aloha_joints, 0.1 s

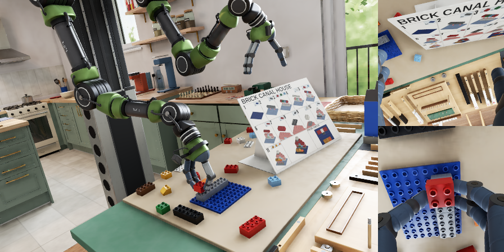R joints -16 6 76 -16 -46 -154, 538 -114 71, -4 0 -100, -100 5 4, 25, tips 0 -21 144, 12 21 147, -12 21 147. L joints -5 24 102 -38 -105 -130, 601 240 379, 0 0 -100, 47 88 0, 126, tips 0 75 145, 12 -74 147, -12 -74 147. Torso joints 813. Base. Camera 1102 -653 467, -70 66 -25, 71 69 -17
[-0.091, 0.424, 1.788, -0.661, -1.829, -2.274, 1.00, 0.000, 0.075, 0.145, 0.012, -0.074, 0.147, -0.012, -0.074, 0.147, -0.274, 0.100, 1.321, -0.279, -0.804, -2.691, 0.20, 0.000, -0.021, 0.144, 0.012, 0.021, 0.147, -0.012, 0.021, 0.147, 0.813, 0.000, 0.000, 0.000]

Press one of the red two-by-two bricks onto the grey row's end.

[-0.092, 0.424, 1.790, -0.661, -1.830, -2.274, 1.00, 0.000, 0.075, 0.145, 0.012, -0.074, 0.147, -0.012, -0.074, 0.147, -0.284, 0.104, 1.313, -0.269, -0.801, -2.704, 0.08, 0.000, 0.002, 0.134, 0.012, -0.001, 0.139, -0.012, 0.000, 0.139, 0.813, 0.000, 0.000, 0.000]
